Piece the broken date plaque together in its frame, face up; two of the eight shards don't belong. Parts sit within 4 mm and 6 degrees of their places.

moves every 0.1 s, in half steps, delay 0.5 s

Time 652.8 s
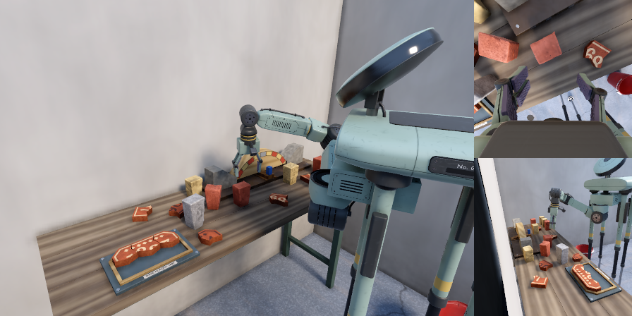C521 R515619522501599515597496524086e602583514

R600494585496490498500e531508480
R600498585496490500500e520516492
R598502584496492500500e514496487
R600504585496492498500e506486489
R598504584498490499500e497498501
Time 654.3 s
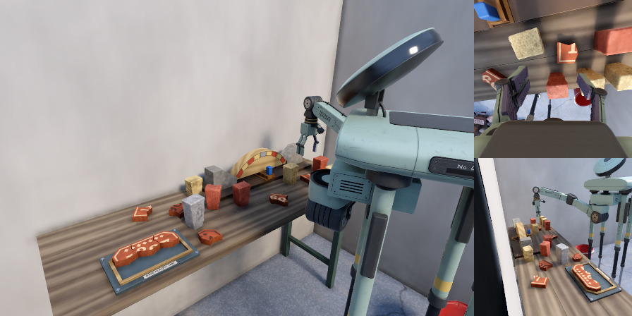C521 R595622589499600500587501549086e620588506

R498546499e509518496
R498522499e505508496
Re503506499
hold
hold
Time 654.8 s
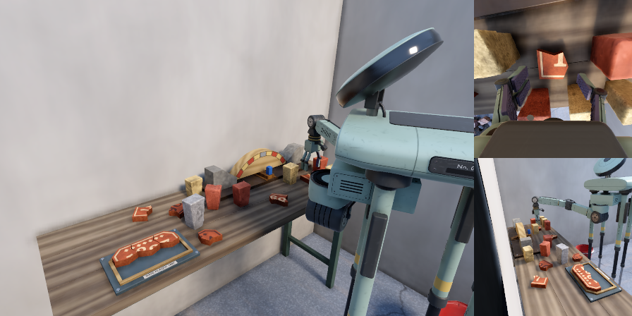C521 R602648596500600500586500551086e622602509

R499510502
R499516502
R499524502
R500526500500500500493
R500520500
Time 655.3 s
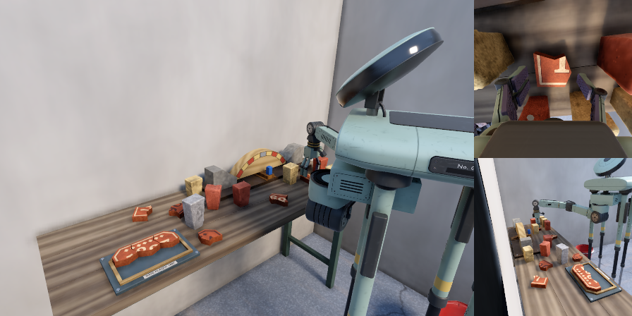C521 R602654595500600500586500551086e623605508

R500510500
hold
hold
R502500501500500500481
hold
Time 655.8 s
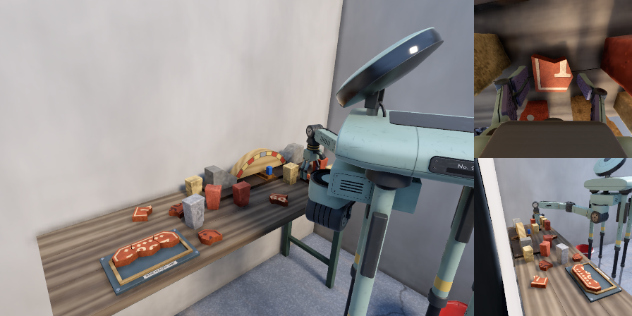C521 R602659596500600500586500551085e623607508

R500500500
hold
hold
hold
hold
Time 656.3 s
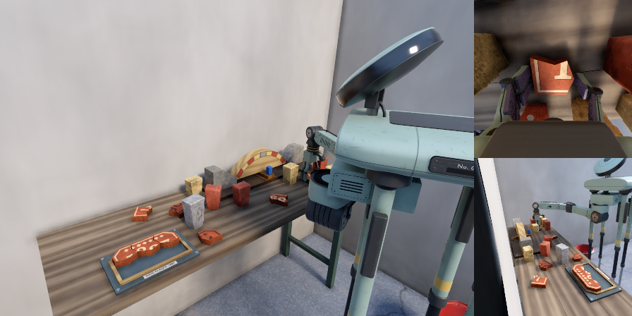C521 R602660596500600500586500551076e623608508

hold
R500482500
R500460500
R500430500e489462503
R498406499e483446502
